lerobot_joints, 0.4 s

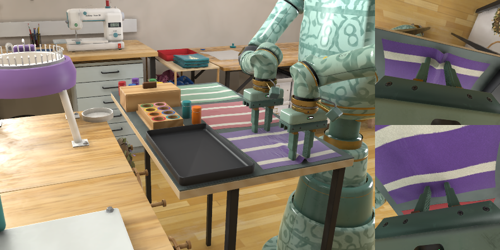R joints 40 6 -66 97 85 -132 30, 345 20 13, 0 1 -100, 100 1 0, 32. L joints 76 50 -107 118 87 -82 8, 349 216 13, 0 0 -100, 100 0 0, 33. Torso joints 414. Base. Camera 936 944 427, -33 -87 -35, -93 35 1
{"right_j1.pos": 40.1, "right_j2.pos": 5.5, "right_j3.pos": -66.2, "right_j4.pos": 97.0, "right_j5.pos": 85.0, "right_j6.pos": -132.5, "right_j7.pos": 30.0, "right_grip.pos": 29, "left_j1.pos": 75.8, "left_j2.pos": 50.0, "left_j3.pos": -107.3, "left_j4.pos": 117.5, "left_j5.pos": 87.0, "left_j6.pos": -81.8, "left_j7.pos": 7.6, "left_grip.pos": 30, "t1.pos": 413.8, "forward.pos": 0.0, "left.pos": 0.0, "turn_left.pos": 0.0}

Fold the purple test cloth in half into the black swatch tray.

{"right_j1.pos": 39.9, "right_j2.pos": 5.5, "right_j3.pos": -66.4, "right_j4.pos": 96.8, "right_j5.pos": 84.0, "right_j6.pos": -132.2, "right_j7.pos": 29.7, "right_grip.pos": 24, "left_j1.pos": 75.5, "left_j2.pos": 49.9, "left_j3.pos": -107.3, "left_j4.pos": 117.2, "left_j5.pos": 86.8, "left_j6.pos": -81.6, "left_j7.pos": 7.4, "left_grip.pos": 23, "t1.pos": 413.5, "forward.pos": 0.0, "left.pos": -0.1, "turn_left.pos": 0.0}
